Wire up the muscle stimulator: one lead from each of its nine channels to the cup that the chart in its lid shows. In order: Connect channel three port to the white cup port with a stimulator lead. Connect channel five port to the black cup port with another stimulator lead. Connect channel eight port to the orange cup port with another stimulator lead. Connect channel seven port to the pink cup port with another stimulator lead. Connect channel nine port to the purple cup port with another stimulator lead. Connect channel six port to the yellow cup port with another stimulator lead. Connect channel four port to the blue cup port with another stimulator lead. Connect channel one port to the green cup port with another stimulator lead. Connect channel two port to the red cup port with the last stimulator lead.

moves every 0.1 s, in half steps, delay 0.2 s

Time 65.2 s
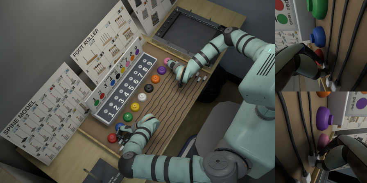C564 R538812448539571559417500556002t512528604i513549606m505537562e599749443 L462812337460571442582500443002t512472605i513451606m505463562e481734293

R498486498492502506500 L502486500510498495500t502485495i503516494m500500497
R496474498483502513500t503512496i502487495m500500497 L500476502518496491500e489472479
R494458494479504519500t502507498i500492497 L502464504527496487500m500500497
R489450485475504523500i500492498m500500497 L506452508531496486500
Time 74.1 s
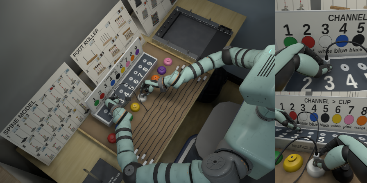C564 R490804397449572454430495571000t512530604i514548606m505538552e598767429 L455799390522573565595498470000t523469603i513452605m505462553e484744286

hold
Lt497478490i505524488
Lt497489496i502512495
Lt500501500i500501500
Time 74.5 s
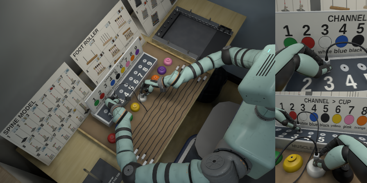C564 R490804397449572454429495571001t512530604i514548606m505538552e598767429 L455799390522573565595498470000t522469604i513452605m505462553e484743286

Li500499500
Lt500502500i500499500
L504500500t500502500i500499500
Lt500503500i500498500
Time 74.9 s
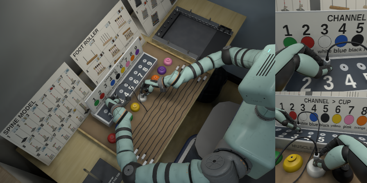C564 R490804397449572454430495571001t512530604i514548606m505538552e598767429 L455799390522573565595498470002t523471604i513449606m505462553e484743286

Lt495507500i499494499m500500503
Lt493506501i500493500m500501506
Lt492504501i499493500m500503505
Li499494500m500501505
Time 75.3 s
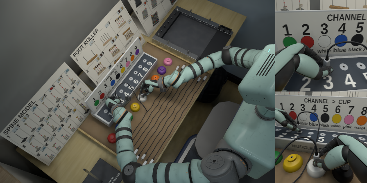C564 R490804397449572454430495571001t512530604i513548606m505538552e598767429 L456799390522573565595498470008t521475604i513447605m505462554e484743286

Lt496500500i499495500m500499503
Lt498500500m500499503
hold
Rt504525488i505474486
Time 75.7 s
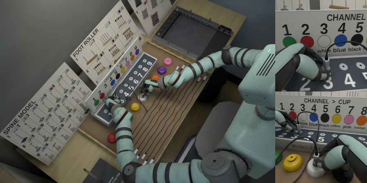C564 R490804397449572454430495571001t512530604i513548606m505538552e598767429 L456799390522573565595498470012t514478605i513442605m506463560e484743286

L500494502502500500500i500498501m500500501
L500488504504502500500i500499501m500500501
L500482504504502502500i500502501
L498482504504500502500i500504500
L500486502504500502500
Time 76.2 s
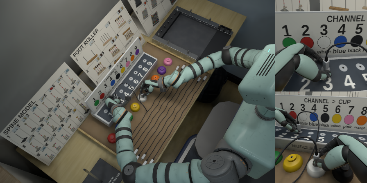C564 R490804397449572454429495571000t512530604i514548606m505538552e598767429 L455798391523572566595498469014t513478605i513440605m506463562e484743286

hold
hold
hold
hold
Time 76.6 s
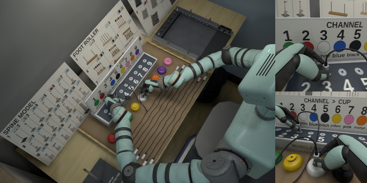C564 R490804397449572454430495571000t512530604i514548606m505538552e598767429 L455796391522571567595500469012t513478605i513443605m506463562e484743285

hold
L504498500
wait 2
Lt499499500i500501500
Lt499495500i500506500
L504498498
Lt500494500i500506500
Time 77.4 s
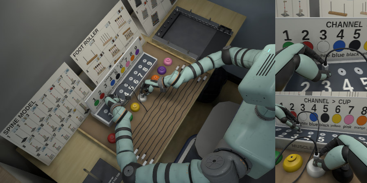C564 R490804397449572454430495571000t512530604i514548606m505538552e598767429 L455796391522571567595500469011t513478605i513444606m506463562e484743286

L504496498t500494500i501506500
Lt500494500
L504498500t501496498i501506498
Lt501490496i502511495m500500498
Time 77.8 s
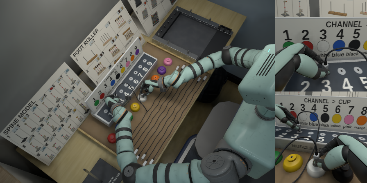C564 R490804397449572454429495571000t512530604i514548606m505538552e598767429 L456796391522571567595500469003t512472605i513449606m506463562e484743285

L502498500t502485494i503517493m500500497
Lt502484494
Lm500500497
Lm500500497
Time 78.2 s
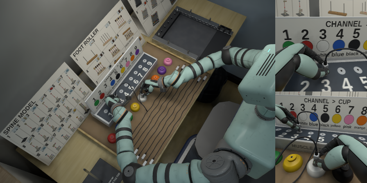C564 R490804397449572454429495571000t512530604i514548606m505538552e598767429 L456796391522571567595500469001t512471604i514451605m506463560e484744285

hold
Lt503483493i503519491m500500497
L502498498t504477490i504525488
L502502498502500500500t504476489i505525487m500500498
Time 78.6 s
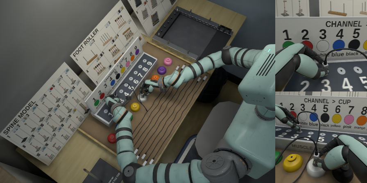C564 R490804397449572454429495571000t512530604i514548606m505538552e598767429 L456796391522571567595500469000t512470604i514451605m506463557e484744285

L502506498i505525487m500500498
L502510498
L502514500m500499498
Rt504518493i504479490 L502518500
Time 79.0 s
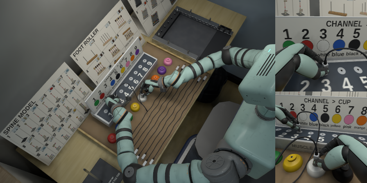C564 R490804397449572454430495571000t512530604i514548606m505538552e598767429 L456797391522570568595501469000t513470604i514451605m506463554e484744285

Rt503510497i502486495 L502520500
Rt503512496i503485494 L502520500
Rt503515495i504482493
Rt502513495i502484493 L504514500
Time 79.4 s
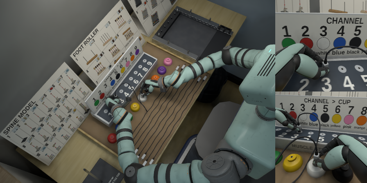C564 R490804397449572454429495571001t513530604i513549606m505538552e598767429 L456798391522570568595501469000t514470604i514451605m506462553e485746286

Rt501511497i498485494 L504506500
Rt502513496i494483492 L504498500
Rt504515495i501479491 L504496500
Rt504513496i502483493
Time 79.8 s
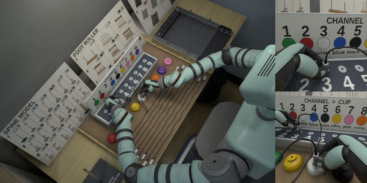C564 R490804397449572454429495571001t513530604i516549606m505538552e598767429 L456798391522570568595501469000t515469604i514451605m506462553e485746286

Rt503517494i503482492
Rt503520492i503479490
Rt501513496i498485494
Rt501513495i496484493
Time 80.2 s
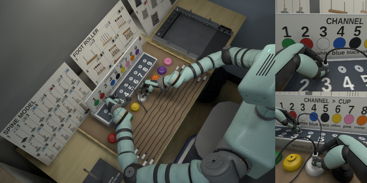C564 R490804397449572454429495571001t515529605i520547606m505538552e598767429 L456798391522570568595501469000t514469604i514451605m506462553e485746285

Rt502512496i498486494
Ri499485494
Rt503512496i502487495
Ri502487495
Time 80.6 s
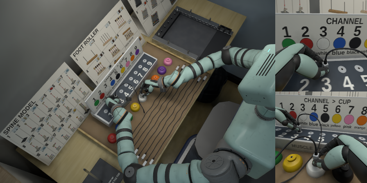C564 R490804397449572454429495571002t514529604i513548606m505538552e598767429 L456798391522570568595500469000t514469604i514451605m506462553e485746285

Rt502511497i502489496 Lt503479491i504522490
Rt500504499i500495499 Lt501491497i501510497
R502496498t499500500i500501500 L502498500t500501500i500499500
Rt500499500 L502496500
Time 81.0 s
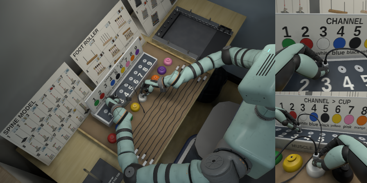C564 R490804397449572454429495571002t514529605i513548606m505538552e598767429 L456798391522570568595500469000t514469604i513451605m506462553e485746285

R500496500t500498500i500501500 Lt500502500i500499500
R500494500t501497500i500502500 Lt500502500i500499500
R502494500t500495500i499505500 L502494498t500505500i500496500m500500501
R508490504t500494499i499507499m500501503 L500490494t500506500i500494499m500500502
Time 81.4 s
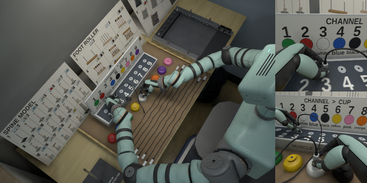C564 R490804397449572454429495571005t513527605i513550606m505538553e598767429 L456798391522570568595500469004t513472604i513448606m506462553e485745285

R514486509t499497499i499505499m500499504 L499486486m500501506
R519478513506500496500t500499500m500498507 L497478478494502504500i500498500m500500505
R525468517513498491500i500501500m500499504e500468532 L495470472486502507500m500500505
R523450511517498483500m500500502 L499454474477504511500m499500504e474432493
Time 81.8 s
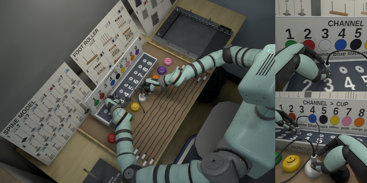C564 R492802399449573455430495571013t513522604i512556605m505538556e599766430 L455796389522571567595500469012t513477604i513443605m506463556e484744284

R520434505521498479500m500500502 L505442474471506513500m500501503e474418497
R522428501525496477500m500500502 L514438469467506514500m500501503e480420495
R526426503527496475500 L520442461467508514500m500500501e484426491
R535438514525496475500t499500500m500500502 L525458451467508514500m500500501e491440485
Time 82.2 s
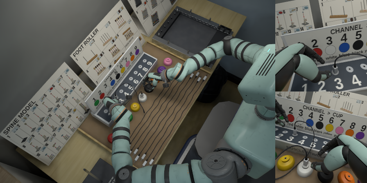C564 R497791401459585465428494569012t513522605i513557605m505537559e598758437 L455786383516583553594503466012t513478604i513443605m505463561e480732281

R545456528525496477500 L529476441467506514500e495456482
R550476541525496477500 L533490438467506514500e499468482
R554494547525496475500m500500501 L533500438467506514500e499474484
R555504551527496475500 L531504436467506514500e501478488
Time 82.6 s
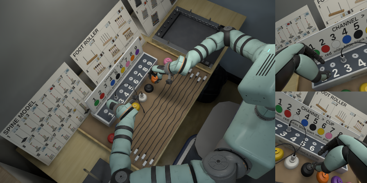C564 R506780406476595482425493565012t513522605i513557605m505537561e594748442 L460780370508595531592505460012t513478604i513443605m505463562e477718276

R555512551527498475500 L531508436467506514500e501482488
R554514549525498475500 L528510433467506516500
R552522549525498475500 L522516433467506516500
R550526547525496475500 L513522437467506514500
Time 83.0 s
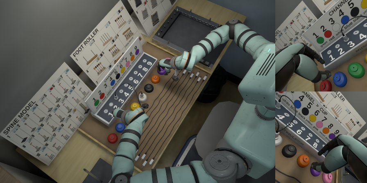C564 R518782418493600501422494562012t512522605i513557605m505537562e599741447 L466782355497600507589506455012t513478604i513443605m506463562e478713272

R550530545525496477500 L507530438465506514500
R548534545525498477500 L499538442465506514500
R546536544525498477500 L491544445467506514500
R542538538527496477500 L490546455469506514500
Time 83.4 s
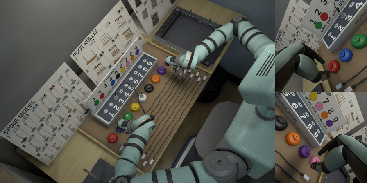C564 R530789429511597520419496559012t512522605i513557605m505537562e605739450 L468788340485597483586504449012t513478604i513443605m506463562e478713270

R534538530527496477500 L492542466469506514500e499526528
R519532517521498479500 L495534480473506515500e498522536
R506524504517500485500 L500524494477504511500
R502512498510498493500 L502512500488502505500
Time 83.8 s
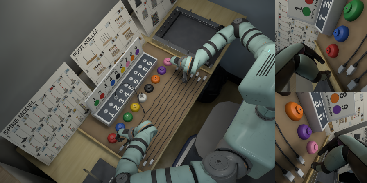C564 R538798438526588539418499557012t512522605i513557605m505537562e607741449 L465798331473588462583501445012t513478604i513443605m506463562e478718272

R502502498504498496500 L502502500496500502500
R502496498
hold
R500498498 L502498498500500502500
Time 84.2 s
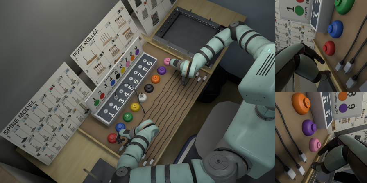C564 R538800439531584545417501556012t512522605i513557605m505537562e604744447 L465800330470584455583500444012t513478604i513443605m506463562e478721277

R500510500508500496500 L500510498494504506500
R500524502517496491500 L500524498483506511500
R498538502521494487500 L498536498479508517500
R498546502523494487500e467528476 L498546498479508517500
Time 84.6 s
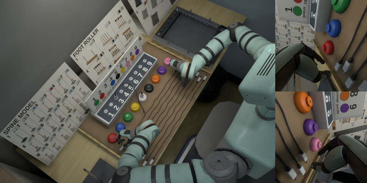C564 R538802439533581549417500556012t512522605i513557605m505537562e603745446 L465802330466581452582500442012t513478604i513443605m506463562e478722278

R500536500517496491500e475518483 L500536498487506511500
R500520498 L502520498
R502508498 L502508498
L502500498500500500500
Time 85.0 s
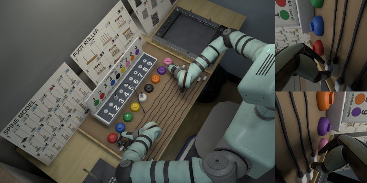C564 R538811440537571560415500553012t512522605i513557605m505537562e598751442 L464811330456571445579500438012t513478604i513443605m506463562e479731285

Lt500500501i499500500
hold
hold
hold
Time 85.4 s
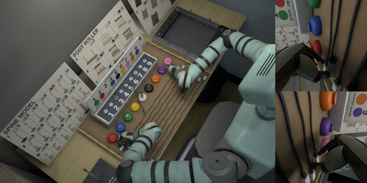C564 R538812440537571560415500553012t512522605i513557605m505537562e598751442 L464811329456571445579500438012t513478604i513443605m506463562e480732285

hold
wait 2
Rt500505500i500495500 Lt500494500i500505500
R502498498 L502498498i500506500
R504498498t500505500i500495500 Lt500494500i500506500
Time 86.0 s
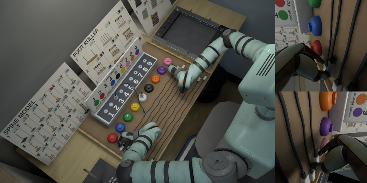C564 R538812440537571560415500553012t512522605i513557605m505537562e598751442 L464811329456571445579500438012t513478605i512443605m506463562e480732285

R504498498t501505500i501494500 L502498498t501494500i501506500
R504498498t500505500 L504498498t501494500i501506500
Rt500505500i501494500 L504500496t501498499i501503499
R502498498t500503499i500495499 L502498498t501493497i501508497m500500499
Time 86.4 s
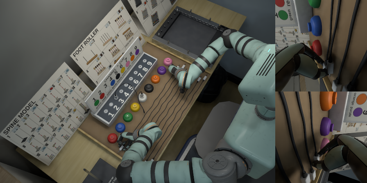C564 R538812439537571560415500553004t513527605i513552606m505537562e598751442 L464812329456571445579500438003t512472605i513449606m506463562e480732285

R502496498t501509497i502489496m500500498 L502496498t502487495i502514494m500500497
R502488498494502506500t502515494i503484493m500500497 L502486500508500496500t502485495i502515494
R500480500485504513500t502517493 L502472504517498491500t502490497i502509497m500500497
R498470500479504519500t502518493i502484493m500500497 L503458512525496485500t501492498i501507498m500500497e491458476
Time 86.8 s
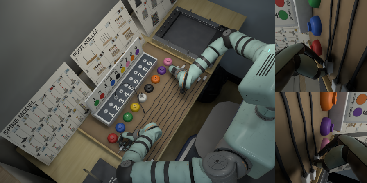C564 R538812439537571560415500553002t512529605i513549606m505537562e598751442 L464812329456571445579500438001t512471604i513451605m506463561e480732285

R494462496475504521500m500500497 L509446524529496483500e491452476
R487456489471504522500 L518444543531496482500m500500497e495462488
R477454481471506524500m500500497 L525448559531494482500i501508497e496474502
R469456474473506523500 L526450567531494482500t502491497m500500497e495480510
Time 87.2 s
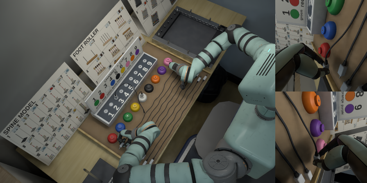C564 R537806439529583547417497556000t512530604i513549605m505537558e603746446 L465804333465583457580503440001t512471605i513451606m506463558e478724280

R463460472473506523500 L528452568531496482500t501492497e497482512
R464460470473504523500m500500498 L526450567531496482500t502490497i502509497m500500498
R464458470473504525500 L526450569531496482500t502489496i502511496m500499498
R464462468471506524500 L522456571531496482500t502487496i502512496
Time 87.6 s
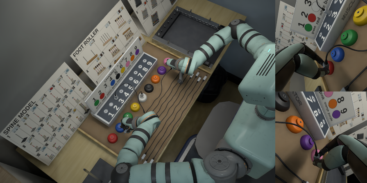C564 R530798433514595527420495560000t512530604i513549605m506537555e604742448 L471793348479595478583505445001t512471604i513451605m506463555e477719281

R464466468471506522500m500501498 L514462573533496482500t502486495i502514495
R462468468473504523500 L506470578533496482500t502485495i503515494
R460472466473504525500 L498476580531496482500t502484494i503516493
R458476466473506525500e488510495 L490482582533494482500e502514530
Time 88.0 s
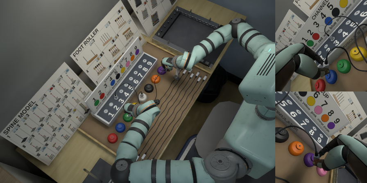C564 R521790425497600505424495564000t512530604i513549605m506537554e603741448 L476784365494600501586506449001t513470604i513451605m506462553e477717284

R458480466473506525500e486512491 L484488581533494482500
R456484464473504525500 L482490581533496482500
R458488466473504525500 L482490581533496484500
R463502472473506525500 L482492579533496484500t505484494
